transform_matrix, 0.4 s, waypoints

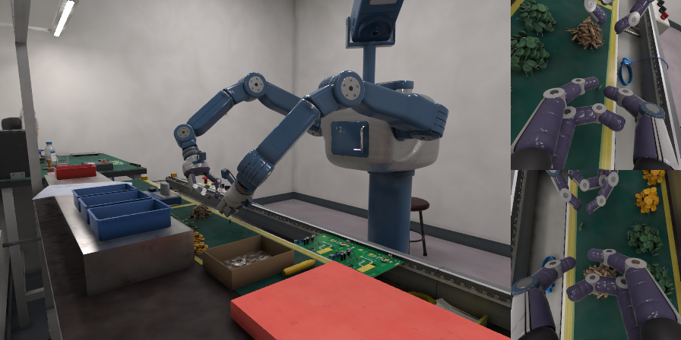R 631 -200 150, -2 57 -82, 100 3 -1, 8, tips 0 -37 139, 12 -3 139, -12 -22 98. L 615 -89 125, -11 -74 -66, -96 -8 25, 0, tips 0 20 140, 12 -4 144, -12 22 98. Camera 1102 716 394, -58 -80 -15, -81 59 -1
right matrix: -0.024 0.999 -0.024 0.631 0.820 0.034 0.571 -0.200 0.571 -0.006 -0.821 0.150; gripper: 0.008; thumb: 0.000 -0.037 0.139; index: 0.012 -0.003 0.139; middle: -0.012 -0.022 0.098
left matrix: 0.245 -0.963 -0.110 0.615 -0.665 -0.084 -0.742 -0.089 0.706 0.255 -0.661 0.125; gripper: 0.000; thumb: 0.000 0.020 0.140; index: 0.012 -0.004 0.144; middle: -0.012 0.022 0.098

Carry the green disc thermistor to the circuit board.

right matrix: -0.024 0.999 -0.024 0.631 0.820 0.034 0.571 -0.200 0.572 -0.006 -0.821 0.150; thumb: 0.000 -0.036 0.139; index: 0.012 -0.002 0.140; middle: -0.012 -0.021 0.098
left matrix: 0.241 -0.967 -0.083 0.610 -0.654 -0.099 -0.750 -0.097 0.717 0.235 -0.656 0.112; thumb: 0.000 0.019 0.139
